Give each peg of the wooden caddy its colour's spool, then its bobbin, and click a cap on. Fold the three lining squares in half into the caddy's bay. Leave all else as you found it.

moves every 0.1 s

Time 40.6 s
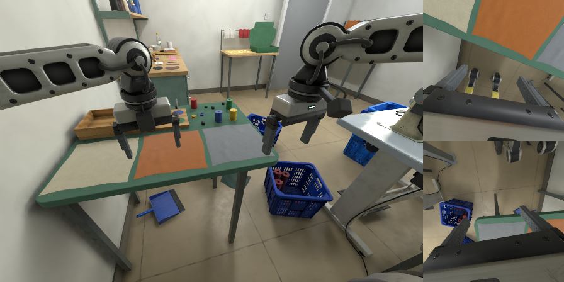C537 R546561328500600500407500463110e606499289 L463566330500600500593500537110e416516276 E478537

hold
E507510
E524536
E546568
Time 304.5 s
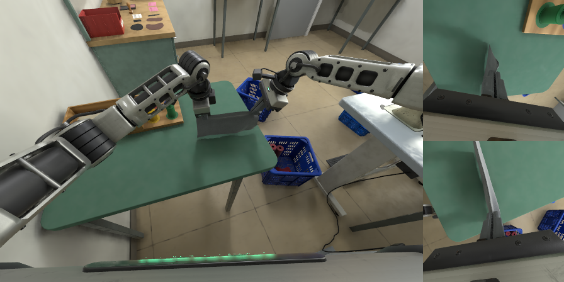C554 R538603361464592515489480597002e600537296 L493604356507598520489481597002e436564297 E498554

R485477508505506500500 L484477518506505503500
R482478508505506500500 L482479519505506503500
R481478508505506500500 L481479519505506503500
R482479508505506500500 L482479518505506502500
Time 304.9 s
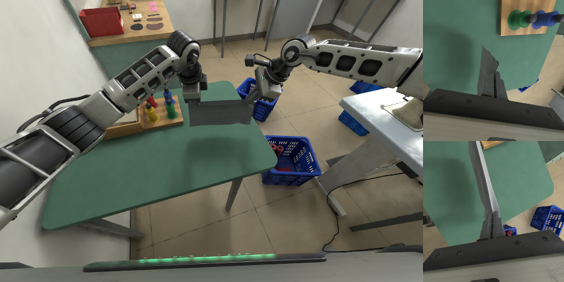C554 R531593365466590526498472596002e599532298 L485594364505596528498473596002e433558300 E498554

R482479508505506500500 L482479518504505502500
R481479509504507500500e490487507 L481479519504505502500
R481479509504507500500e488486508 L481479519505506502500
R481479509505506500500 L481480518505506501500
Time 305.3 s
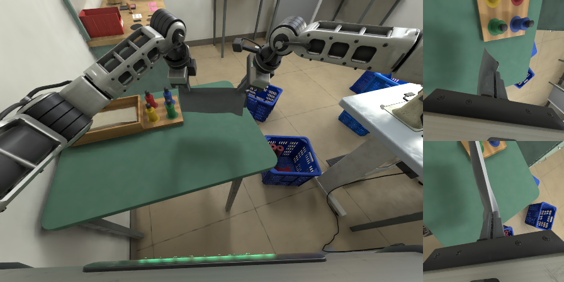C554 R524585368468589534507467594002e594527302 L478586371505594533506467594002e428552301 E498554

R480481508505506500500 L481481519505505501500
R479484510504506499500 L480484520504505501500
R478488513503506499500 L479488521504505501500
R476492515503505499500 L477492522504505500500
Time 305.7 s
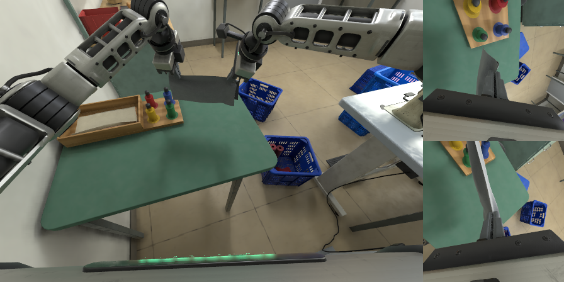C554 R514577373473586543516460590002e586524306 L469578380506592539515461591002e425547302 E498554

R475494515503505500500 L477495523503505500500
R476495514503504500500 L478495522502504499500
R479495514503504500500 L480495520502504499500
R482496512502504499500 L483496517503504500500
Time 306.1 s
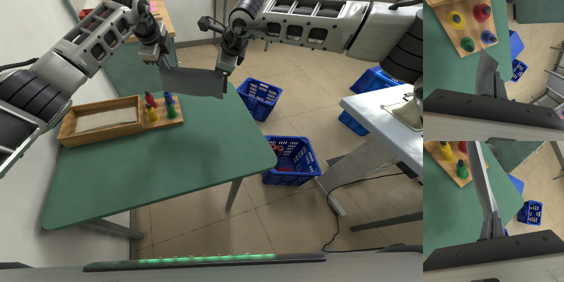C554 R504574379476584548521456587002e574523310 L459576390510591541521457588002e425543303 E498554

R485497509502503499500 L486497513502503500500
R490498506 L490498510502502500500
R494498504501501500500 L494498506
R497499502
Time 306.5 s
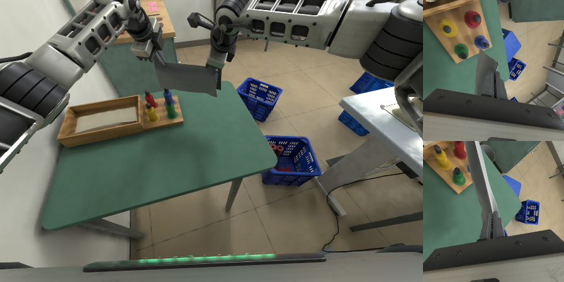C554 R499573382478584550523455586002e568523311 L454575394512589543524455586002e425541304 E498554

L499500501
hold
hold
hold
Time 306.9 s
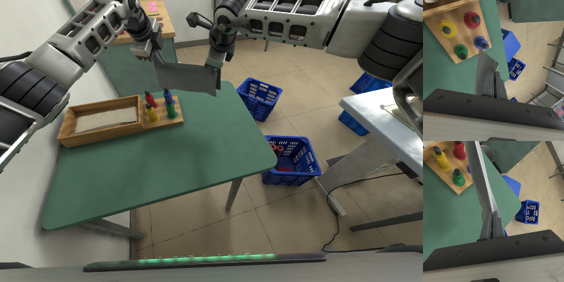C554 R498573382478584550524455586002e568523311 L454575394512589543524455586002e425541304 E498554

hold
hold
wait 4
Le505506500
Le510512500
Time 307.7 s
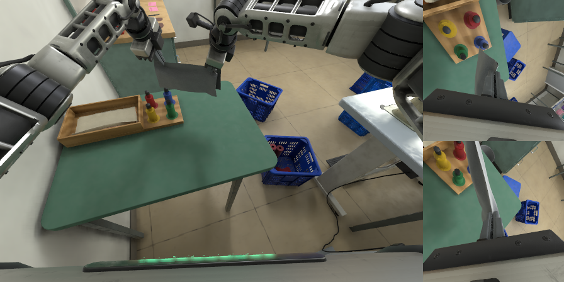C554 R498573382478584550524455586002e568523311 L454575394512589543524455586002e426542304 E498554

Le512513500
Le513512500
Le513510500
L500500500e513509500
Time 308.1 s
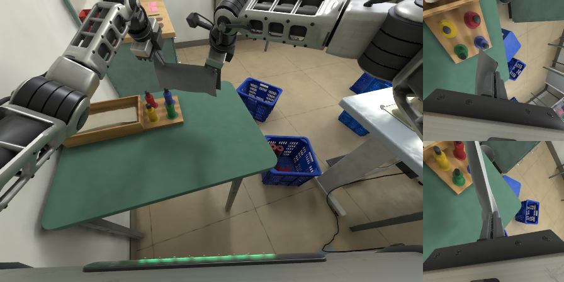C554 R498573382478584550524455586002e568523311 L454575394512589543524455586002e431547304 E498554

Le515509500
Le515507501
Le516506500
Le516505500
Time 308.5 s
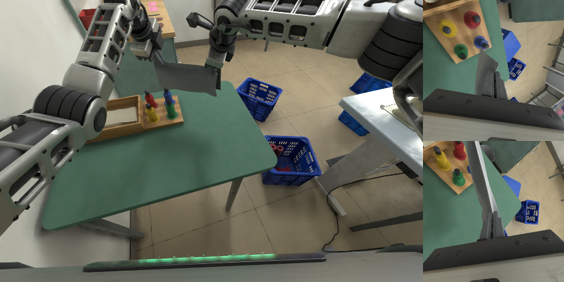C554 R498573382478584550524455586002e568523311 L454575394512589543524455586002e438550303 E498554

hold
hold
hold
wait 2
B501500503
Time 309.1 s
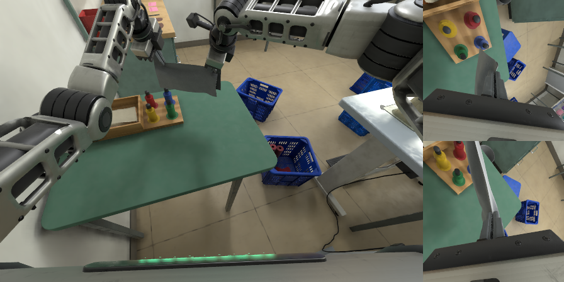C554 R498573382478584550524455586002e568523311 L454575394512589543524455586002e440551303 E498554

B504500512
B510500525
L498501500 B515501539
R498501501 B520501551
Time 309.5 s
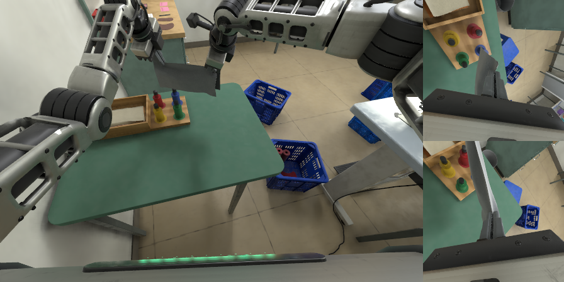C554 R498573382478584550524455586002e567523311 L454575394511589544524455586002e439551303 E498554

L498501500 B523501561
L498500500 B526501568
B527502573
R499500500 B528502575
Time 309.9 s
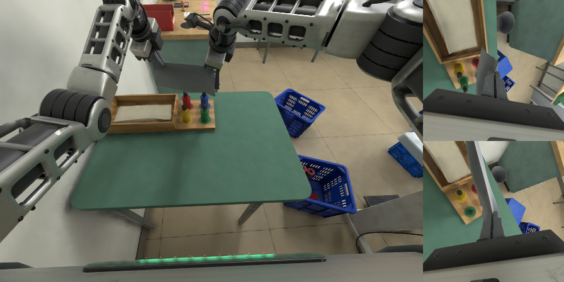C554 R498573382478584550524455586002e564523315 L454575394512589544524455586002e437551303 E498554

R499500500 B527502573
B526502569
B523502562
B520501553
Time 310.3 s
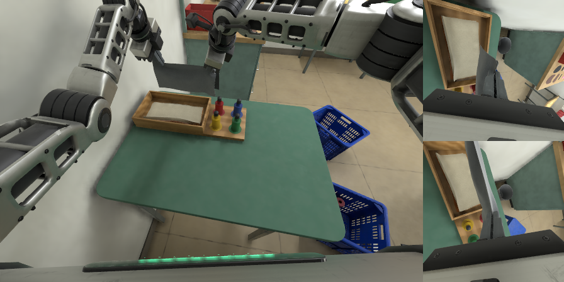C554 R498574382478584550524455586002e567523311 L454575394512589543524455586002e439551303 E498554

B516500542
R502499499 L502499500 B511500529
B505500515
R502499500 L502499500
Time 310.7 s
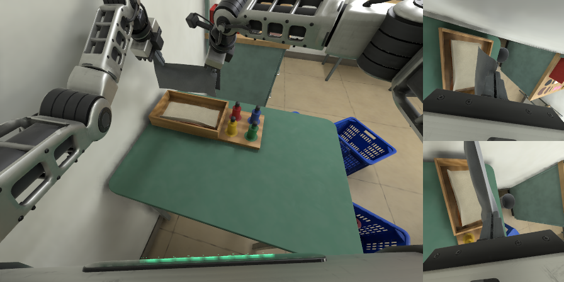C554 R498574382478584550524455586002e567523311 L454575394512589543524455586002e439551303 E498554

hold
hold
hold
hold
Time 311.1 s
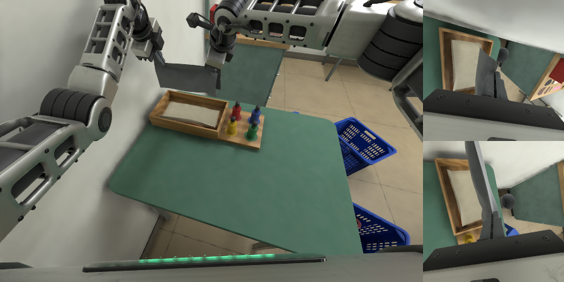C554 R498573383478584550524455586002e568523311 L454575394512589543524455586002e440551303 E498554

hold
hold
hold
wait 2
R501502501 L501501501
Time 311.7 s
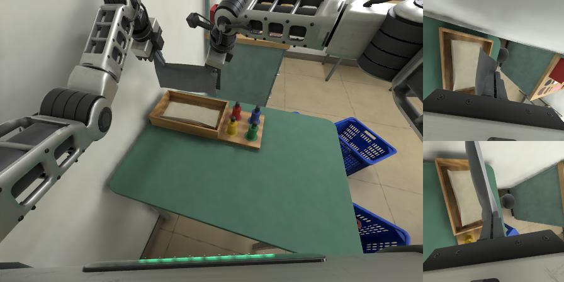C554 R498573383478584550524455586002e567523311 L454575394512589543524455586002e440551303 E498554

R503508503 L503507504e496497500
R504514506501501500500 L505513507501501500500e495496501
R505518507 L505517509501501499500e498496501
R505519507 L506518509501501499500e500496500
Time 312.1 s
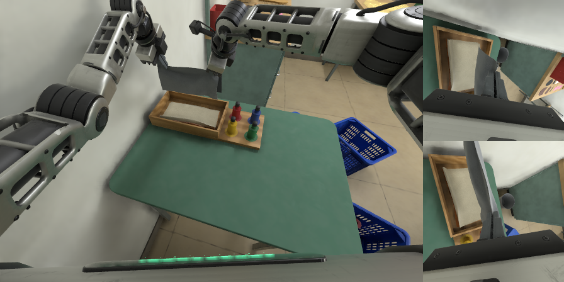C554 R500579385479583551524454585002e567526311 L456580397512589544524454586002e439549304 E498554

R505520506501500499500 L505519507e499497500
R503521504 L503519505501500500500e499500500
R501521502 L502520503e498502499
R501519501 L501520501e498503498
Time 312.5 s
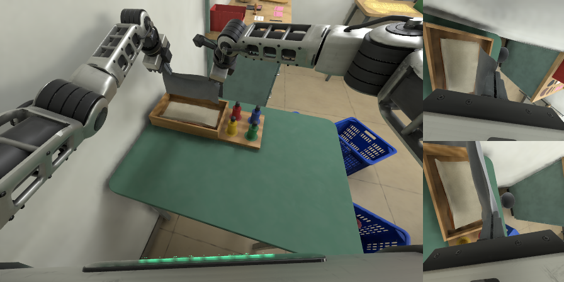C554 R501587387480583552524453585002e566530311 L458588399513588545525453585002e439548304 E498554

R500517500 L500518500e498503498
R500514500 L499515500
R500511500 L499510500
R500507500 L501506500
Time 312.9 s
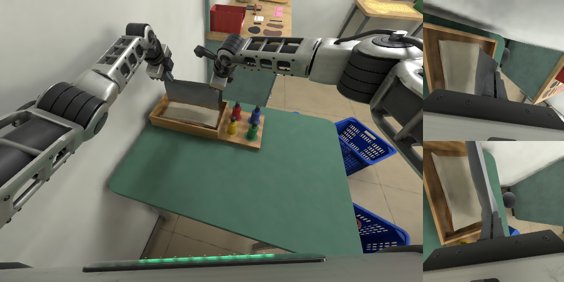C554 R501594387479583552524453585002e565534311 L457595399513588545524453585002e438550304 E498554

L501503500
L500501500
hold
hold
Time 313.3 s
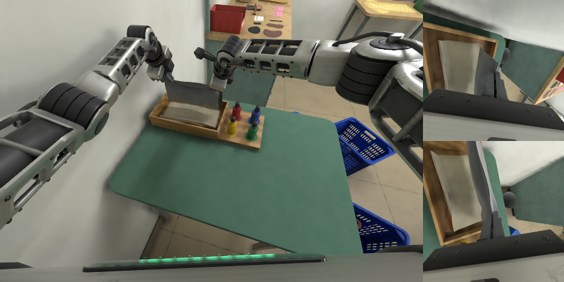C554 R501595387479583552524453585002e565534311 L458596399513588545525453585002e439550304 E498554

hold
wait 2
R501502501 L500502501
R501504501 L500505501
R501508502 L501508502
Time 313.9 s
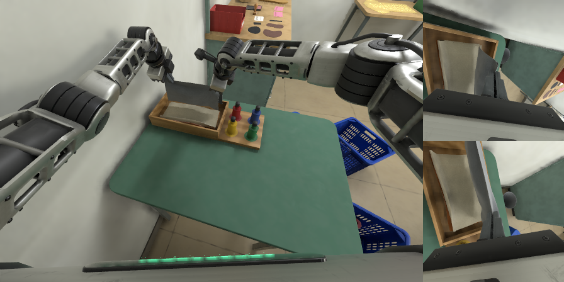C554 R502596387479583552524453585002e565535311 L458597400513588545524453585002e439550304 E498554

R501511502 L501511502
R500512500 L500511500
R499512497 L499511497
R497511493499501500500 L497511493
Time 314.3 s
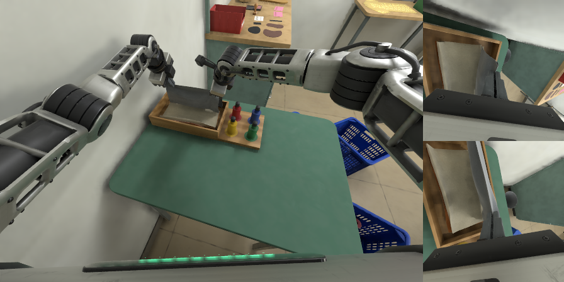C554 R502601387479583552524453585002e564537311 L458601400513588545525453585002e440551304 E498554

R496510490 L497511490499500500500e486513494
R496509489499500501500 L497511489e486513494
R497510489 L497510489498500500500
R498510489498500500500 L497510489
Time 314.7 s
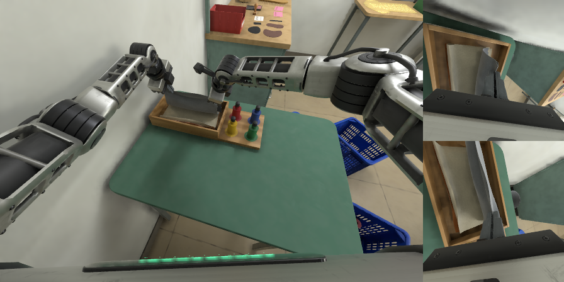C554 R500605382479584550525455586002e565539310 L456606395513589543525455586002e435556301 E498554

R497510489498500500500 L497509489498500500500
R497510489 L496510489
R497510489499500501500 L497510489499500501500
R497510489498500501500 L496510489498500501500
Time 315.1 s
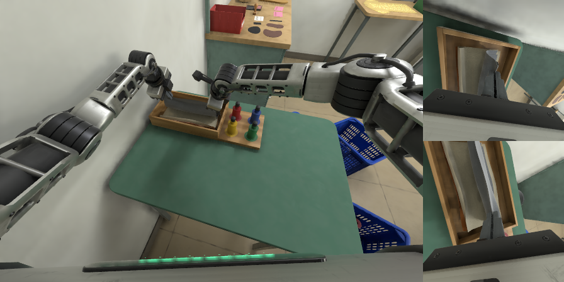C554 R499610377478585549525457587002e566541310 L455610390512590541525457587002e431561297 E498554

R497510489498500500500 L497510489
R497510489497500500500 L497511489498500500500
R496510489497500501500 L496511490497500501500
R496511490497500501500 L497511490496500501500
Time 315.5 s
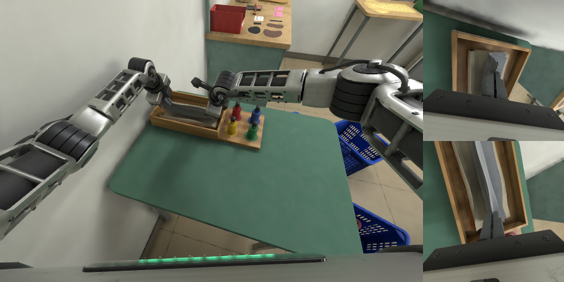C554 R497613373478586546526460588002e566543310 L454614386511592539525460588002e428565295 E498554

R497511490497500501500 L497511490497500501500
R497511490497500501500 L497511490497500501500
R498511491497500501500 L497511491497500501500
R498512491497499501500 L498512492497500501500
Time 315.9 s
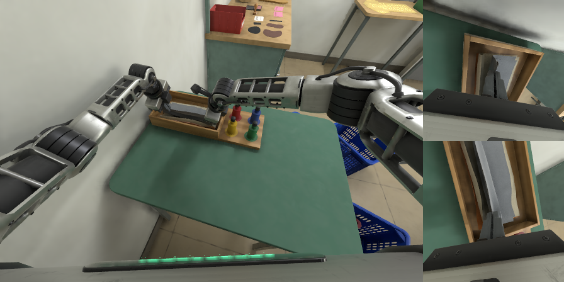C554 R496619368476588541526465590002e566545309 L452620381510594534526465590002e427567293 E498554

R498513492497499501500 L498512492497500501500
R498511493497500501500 L498511493497500501500
R498509495 L498509494
R499506496499500500500 L499507496498500500500
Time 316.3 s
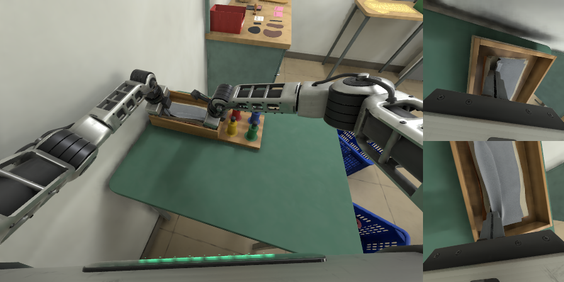C554 R495623366475589538526468591002e565548308 L451624378509595531526468591002e427568292 E498554

R500505497499500500500 L499504498
L500501499
hold
hold
hold
